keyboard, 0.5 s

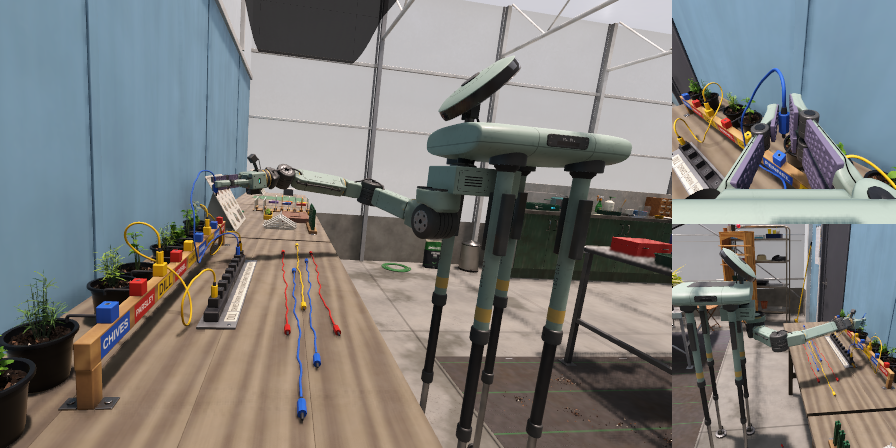R -360 77 1075, -71 13 -69, -70 0 72, 12. Base. Camera 1174, 1 16 99, 100 -8 0

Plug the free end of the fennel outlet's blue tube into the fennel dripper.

> a25 f71 s41 k2 e20 j4 x12
